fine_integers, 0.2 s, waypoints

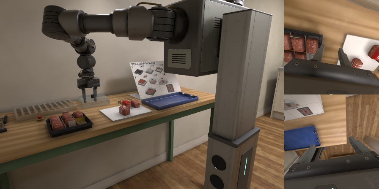R 428 -467 1163, 0 0 -100, 0 -100 0, 110. L 493 381 974, 0 0 -100, -11 -99 0, 45. Base. Camera -410 699 1237, 77 -58 -25, -60 -80 -2
42755,-46704,116285,31414,-11,-8,11000,49303,38092,97417,-31366,1718,31,4531,0,0,0

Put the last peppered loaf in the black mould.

42795,-46628,116297,31417,-10,-1,11000,50981,28085,97397,-31385,957,-58,4531,3,0,0
